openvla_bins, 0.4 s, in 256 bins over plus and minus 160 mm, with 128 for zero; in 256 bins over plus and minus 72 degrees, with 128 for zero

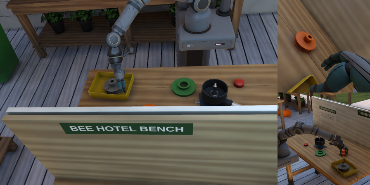R -72 -30 1160, 13 66 74, 6 74 -67, 49, tips 13 9 105, 18 70 106, 4 70 105. Base. Camera 918, -13 -66 -74

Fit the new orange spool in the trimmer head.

179 168 91 127 124 123 155 128 128 128 128 128 128 128 128 128 128 128 128
